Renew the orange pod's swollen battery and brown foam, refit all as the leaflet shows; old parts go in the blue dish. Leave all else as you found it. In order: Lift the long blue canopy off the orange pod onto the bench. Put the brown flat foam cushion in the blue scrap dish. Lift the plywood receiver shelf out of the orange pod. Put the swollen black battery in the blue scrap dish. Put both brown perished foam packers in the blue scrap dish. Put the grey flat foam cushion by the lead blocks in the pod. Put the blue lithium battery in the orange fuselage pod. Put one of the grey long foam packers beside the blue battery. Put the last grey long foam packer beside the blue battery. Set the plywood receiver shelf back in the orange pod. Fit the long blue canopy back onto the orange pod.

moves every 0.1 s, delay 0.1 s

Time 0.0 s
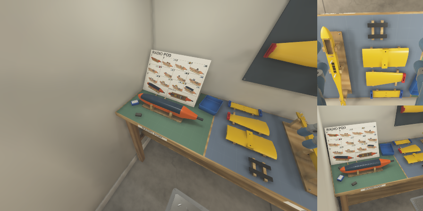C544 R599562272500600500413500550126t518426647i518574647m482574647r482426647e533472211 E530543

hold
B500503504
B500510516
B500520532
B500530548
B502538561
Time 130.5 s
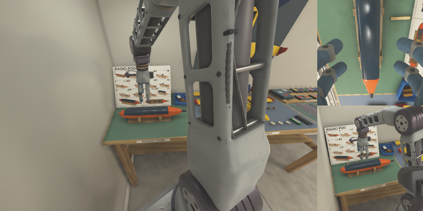C538 R475584379500600500494500600071t519456646i518543646m482543646r482456647e510481302 E470538

hold
hold
hold
hold
hold
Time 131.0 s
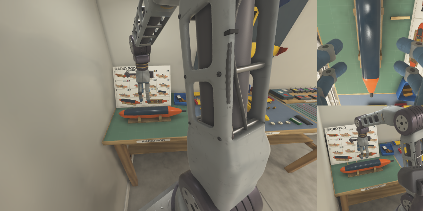C538 R475584379500600500494500600071t519456646i518543646m482543646r482456647e510481302 E470538

hold
hold
hold
hold
hold
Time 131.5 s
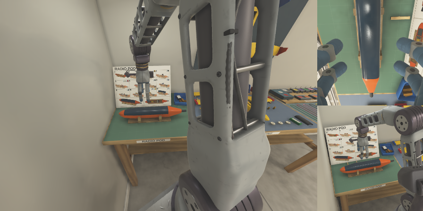C538 R475584379500600500494500600071t519456646i518543646m482543646r482456647e510481302 E470538

done
